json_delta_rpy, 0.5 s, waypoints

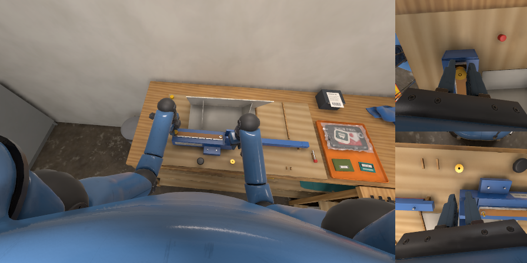R 422 -155 957, 0 0 -100, -22 97 0, 18. L 502 173 910, 0 0 -100, 97 -24 0, 24. Base. Camera 94 6 1711, 46 4 -89, 9 -100 0

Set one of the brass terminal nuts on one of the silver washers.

{"right": {"position": {"x": 0.2, "y": -0.3, "z": 0.1}}, "left": {"position": {"x": 6.2, "y": -7.5, "z": -1.4}, "rotation": {"roll": 0.1, "pitch": 0.0, "yaw": -56.8}, "grip": 0.42}, "base": {"forward": -0.1, "left": 0.0, "turn_left": 0.0}}
